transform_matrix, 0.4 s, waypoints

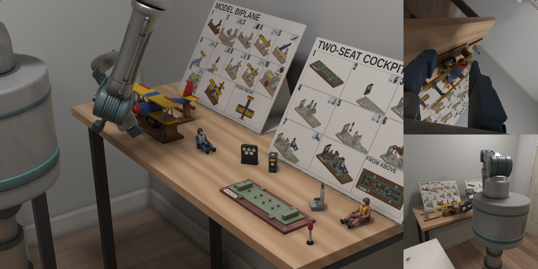R 393 -51 100, 67 65 -37, -5 54 84, 65. Base. Camera -704 -1334 726, 68 62 -39, 66 -75 -4
matrix: -0.742 -0.054 0.669 0.393 0.543 0.537 0.646 -0.051 -0.394 0.842 -0.369 0.100; gripper: 0.065
base: 0.000 0.000 0.000

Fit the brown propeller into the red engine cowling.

matrix: -0.742 -0.054 0.668 0.361 0.543 0.536 0.646 -0.057 -0.393 0.842 -0.369 0.139; gripper: 0.090
